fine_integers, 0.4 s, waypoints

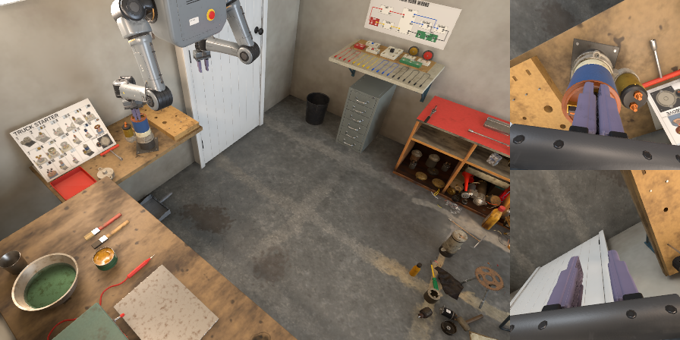R 250 -264 317, 0 0 -100, 34 94 0, 35. L 243 246 235, 0 0 -100, 57 82 0, 7. Base. Camera -1150 902 1266, 45 -54 -72, -76 -65 1
24997,-26425,31732,5432,30902,1,3450,24340,24568,23466,-9395,-29929,-17,675,0,0,0

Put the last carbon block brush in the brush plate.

24998,-26437,31736,5432,30903,-1,3450,24267,24508,23364,-9371,-29928,1,2175,12,17,-1
